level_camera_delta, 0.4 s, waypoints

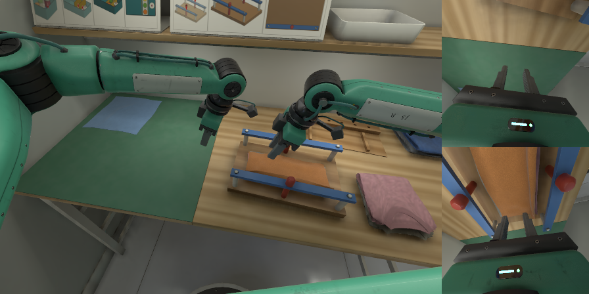R 152 403 377, -29 95 8, -25 1 -97, 33. L -45 402 430, -29 95 7, -25 0 -97, 35. Base. Head -6 46. Camera 515, 0 72 69, 100 0 0

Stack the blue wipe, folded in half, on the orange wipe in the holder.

R413507532501500503505 L413507531501500503505 B500500500 E501500
